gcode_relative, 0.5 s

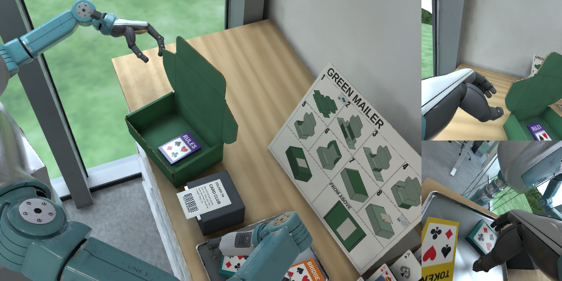R 410 -351 844, 13 12 -99, -65 76 1, 86, tips 15 -4 125, 21 97 125, 4 98 125. L 580 229 970, -2 -86 -50, -100 3 0, 34, tips 15 -22 124, 21 -71 125, 4 -72 125. Base. Camera 70 -698 1908, 38 49 -79, 79 -62 -1

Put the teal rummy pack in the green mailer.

T1 G91 G1 X0.0 Y0.0 Z0.0 A0.0 B0.0 C0.0 S72.7
T1 M100 (thumb) 0.0 6.7 0.1
T1 M100 (index) 0.0 -9.2 -0.1
T1 M100 (middle) 0.0 -8.4 0.0
T2 G91 G1 X0.0 Y0.0 Z0.0 A0.0 B0.0 C0.0 S34.6
